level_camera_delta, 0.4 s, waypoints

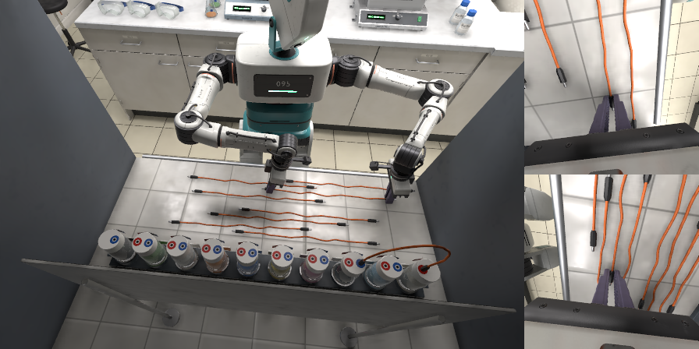R 38 890 527, -17 99 1, -11 -1 -99, 11. L 482 890 486, 17 99 -2, 9 0 100, 11. Base. Camera 907, 1 83 55, 100 -1 0

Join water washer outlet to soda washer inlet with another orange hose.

R497436449470527472489 L474436451474471532489 B500500500
